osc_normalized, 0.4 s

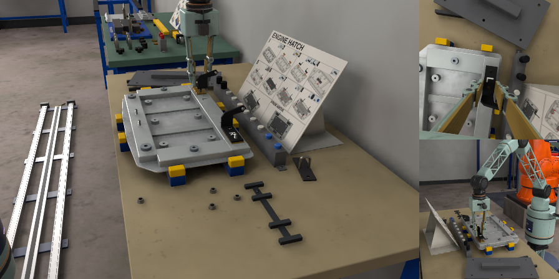R 790 392 111, 0 0 -100, 100 0 0, 35. Camera 468 -841 558, 24 84 -48, 96 -28 0

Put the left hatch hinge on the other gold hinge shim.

[0.002, -0.007, -0.039, 0.000, 0.000, 0.000, 0.72]
